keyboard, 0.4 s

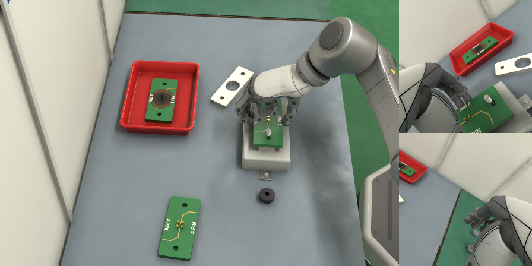R 285 659 1119, 0 100 0, -98 0 21, 104, tips 9 -10 133, 25 112 135, 7 113 135, -11 113 131. L 134 816 753, -1 100 0, 100 1 -7, 52, tips 13 -14 134, 26 -82 135, 7 -82 135, -12 -47 60. Camera 883, 0 75 66, 100 0 0

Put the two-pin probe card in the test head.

L> r2 z2 thumb -1 12 1 index 1 -6 0 middle 1 -7 2
